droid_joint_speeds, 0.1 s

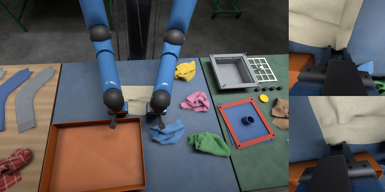R joints -16 23 71 0 -94 -169, 556 -82 13, 0 0 -100, -9 100 0, 38. L joints -14 22 72 0 -95 -165, 556 99 13, 0 0 -100, -2 100 0, 37. Torso joints 706. Base. Camera 738 10 704, -39 5 -92, 0 100 6

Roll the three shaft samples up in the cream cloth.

[0.00, 0.00, 0.03, 0.00, -0.03, 0.00, 0.65, -0.02, 0.01, -0.01, 0.00, 0.01, 0.02, 0.66, 0.000, 0.000, 0.000, 0.00]
